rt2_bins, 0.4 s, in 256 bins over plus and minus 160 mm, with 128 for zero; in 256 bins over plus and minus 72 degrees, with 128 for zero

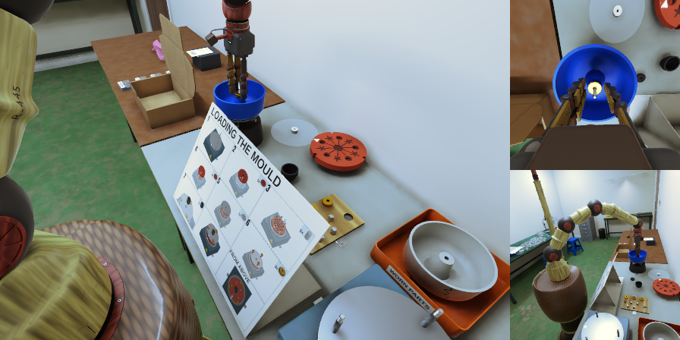R 660 375 185, -1 0 -100, -19 -98 0, 40. Base. Camera 141 -269 613, 49 54 -69, 74 -67 1

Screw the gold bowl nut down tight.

0 128 128 128 129 128 213 178 128 128 128
